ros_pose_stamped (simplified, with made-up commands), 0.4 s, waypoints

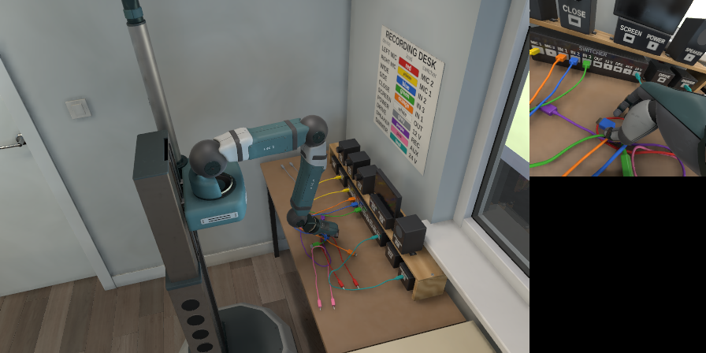R 469 89 29, 14 38 -91, 94 -35 0, 15, tips 15 25 124, 15 68 126, 6 43 75. Base. Camera 86 -1004 1219, 11 79 -60, 98 -20 -9
pose: {position: {x: 0.4692, y: 0.0892, z: 0.0294}, orientation: {x: -0.804, y: -0.558, z: -0.169, w: 0.119}}
gripper: {position: 0.0151}
thumb: {thumb_x: 0.0151, thumb_y: 0.0254, thumb_z: 0.1244}
index: {index_x: 0.0155, index_y: 0.0679, index_z: 0.1256}
middle: {middle_x: 0.0063, middle_y: 0.0432, middle_z: 0.0747}
base: {forward: 0.0000, left: 0.0000, turn_left: 0.000}

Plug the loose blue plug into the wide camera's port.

pose: {position: {x: 0.4694, y: 0.0945, z: 0.0153}, orientation: {x: -0.803, y: -0.559, z: -0.169, w: 0.119}}
thumb: {thumb_x: 0.0158, thumb_y: 0.0256, thumb_z: 0.1244}
index: {index_x: 0.0153, index_y: 0.0683, index_z: 0.1256}
middle: {middle_x: 0.0062, middle_y: 0.0440, middle_z: 0.0740}
base: {forward: -0.0006, left: 0.0000, turn_left: -0.001}
